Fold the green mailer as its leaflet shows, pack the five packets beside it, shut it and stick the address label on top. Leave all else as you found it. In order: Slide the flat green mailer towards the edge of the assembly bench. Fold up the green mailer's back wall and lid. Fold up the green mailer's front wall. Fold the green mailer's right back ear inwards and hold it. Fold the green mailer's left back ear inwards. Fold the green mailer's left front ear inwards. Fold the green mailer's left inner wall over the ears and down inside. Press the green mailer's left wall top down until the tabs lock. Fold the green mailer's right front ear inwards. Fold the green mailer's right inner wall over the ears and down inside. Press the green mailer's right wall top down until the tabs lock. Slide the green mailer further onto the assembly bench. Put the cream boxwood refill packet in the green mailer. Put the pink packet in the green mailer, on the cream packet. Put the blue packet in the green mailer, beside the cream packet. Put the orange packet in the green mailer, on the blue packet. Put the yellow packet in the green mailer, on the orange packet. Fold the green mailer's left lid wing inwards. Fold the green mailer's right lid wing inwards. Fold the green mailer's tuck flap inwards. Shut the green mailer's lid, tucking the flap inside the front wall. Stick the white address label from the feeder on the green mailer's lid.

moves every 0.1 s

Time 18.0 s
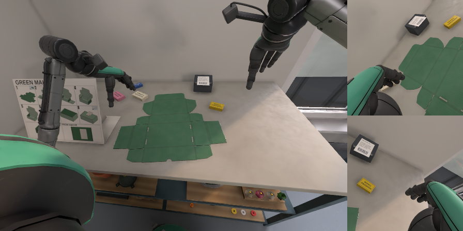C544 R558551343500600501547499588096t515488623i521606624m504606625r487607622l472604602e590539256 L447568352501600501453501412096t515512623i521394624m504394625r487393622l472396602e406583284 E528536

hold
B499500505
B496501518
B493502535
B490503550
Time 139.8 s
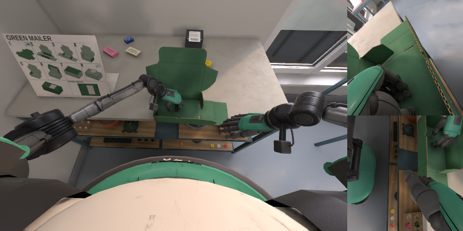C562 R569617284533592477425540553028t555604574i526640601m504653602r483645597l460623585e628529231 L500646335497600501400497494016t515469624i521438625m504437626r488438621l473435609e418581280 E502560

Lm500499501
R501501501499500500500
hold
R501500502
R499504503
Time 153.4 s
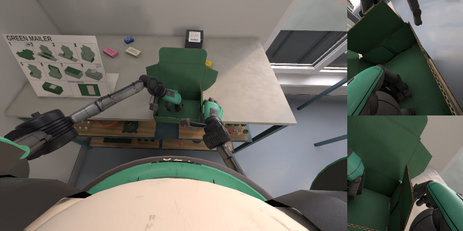C562 R532629321495593535527467591081t515499624i519595625m504595625r487596622l472596607e566596204 L500646335497600501400497494016t515469625i521438625m504438625r488438621l473435609e418581280 E502560

R482501504500482491500t500505500i502494500m500495500r500495500l501495502
R479507502496481491500t500501500i503498500m500499500r500495500
R481511502492482491500t500505500i502495501m500499500
R493509501491478494500t500503500i502497501r500499500l500501500
R505504499492473497500t500501500
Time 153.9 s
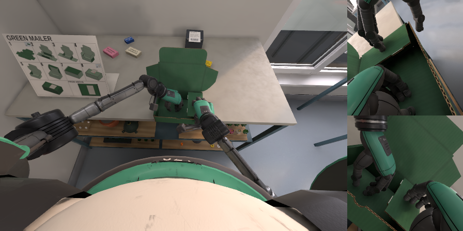C562 R526632321498597526490474596074t515504624i521592625m503594625r487591622l473593608e577597215 L500646335497600501400497494017t515469625i521437625m504438625r488438621l473435609e419581280 E502560

R511502499493469499500t500498500m501498500r500502500l500501500 Li502481503
R512501500494469499500
R512502502494469499500
R511502504494469498500t500503500i500498500m500496501r500497500l500498501
R510502507494469497500t500505500i500496500m500494501r500495500l500496501
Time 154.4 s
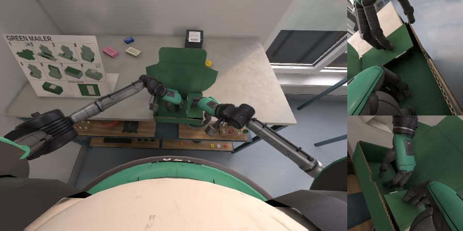C562 R530632321491599514439484578073t515504624i521591626m504593625r487591622l473592608e605582232 L500646335497600501400497494016t515469625i521438625m504438625r488438621l473435609e418581280 E502560

R510502509494470497500i500496500r500495500l500496501
R509503513494470496500t500504500i500496500m501495500r500495500l500496501
R507504517495470494500i500496500m501495500r500497500 Li502481503
R505504519495470493500t500499500i500501500m500499500
R504503519495472494500t500508500i500496500m499498500r500497500l500497500
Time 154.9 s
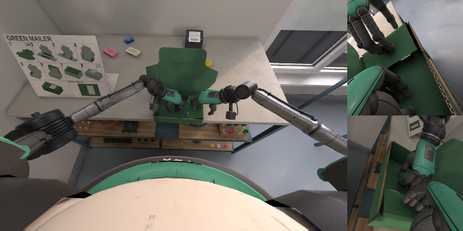C562 R534633327498600502407497536064t515508624i521586626m505587625r487585622l473587609e609573253 L500646335497600501400497494016t515469625i521438625m504438625r488438621l473435609e418581280 E502560

R503503515497480497500t501522498i500489500m499495500
R502505511499489499500t502528496i500485499m499492500r500497500l500497500
R502506509499494499500t503536490i499479497m500486499r500497500l500497500
R502506509499496499500t502524492i499481496m500486498r500495500l500495500
R502505509500496500500t498482503i500502500m500496501
